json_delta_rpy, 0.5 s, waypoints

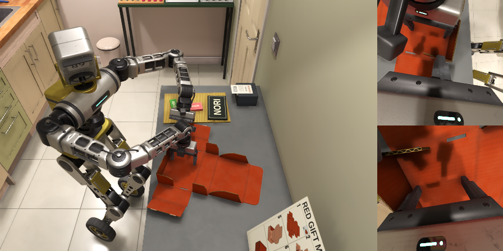R 472 41 15, 0 0 -100, 99 15 0, 96. L 414 122 78, 8 -51 -86, -99 -14 0, 0. Base. Camera 824 -672 1053, -29 64 -71, 91 42 0

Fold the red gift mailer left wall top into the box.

{"right": {"position": {"x": -1.0, "y": -0.4, "z": -10.9}, "rotation": {"roll": -0.1, "pitch": 0.0, "yaw": 0.3}, "grip": 0.88}, "left": {"position": {"x": 69.1, "y": 14.5, "z": 27.6}, "rotation": {"roll": 1.3, "pitch": -3.2, "yaw": 0.0}}, "base": {"forward": -0.2, "left": 0.0, "turn_left": 0.0}}
